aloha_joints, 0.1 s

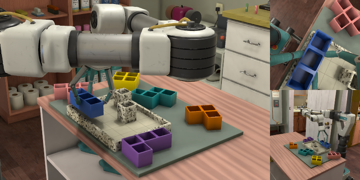R joints 96 46 -93 127 -86 66 -102, 355 5 84, -2 38 -92, 100 3 0, 53, tips 0 -36 199, 27 15 199, -28 15 199. Torso joints 291. Camera -177 -1044 605, 51 77 -39, 83 -55 0
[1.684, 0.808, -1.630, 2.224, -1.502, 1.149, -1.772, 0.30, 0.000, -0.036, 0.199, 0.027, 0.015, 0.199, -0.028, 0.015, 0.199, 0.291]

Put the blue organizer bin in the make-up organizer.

[1.683, 0.809, -1.630, 2.225, -1.503, 1.148, -1.772, 0.22, 0.000, -0.013, 0.194, 0.012, -0.004, 0.193, -0.013, -0.003, 0.193, 0.291]
